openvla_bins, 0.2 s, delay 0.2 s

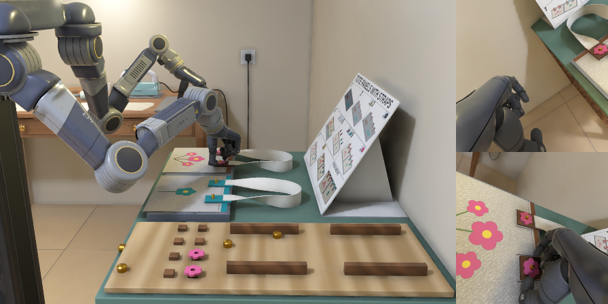R -21 34 1372, 2 95 31, 51 -27 82, 21, tips 16 22 107, 17 72 108, 6 43 73, -10 41 63, -21 39 58. L -113 -155 1629, 2 95 30, -100 0 6, 30, tips 16 -16 107, 16 -78 108, 6 -44 74, -10 -40 66, -21 -39 60. Base. Camera 473, -1 -95 -30

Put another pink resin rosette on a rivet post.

128 124 124 128 128 128 56 128 128 128 128 128 128 128 128 128 128 127 128 128 128 128 128 128 128 128 128 128 80 128 128 128 128 128 128 128 128 128 128 128 128 128 128 128 128 128 128
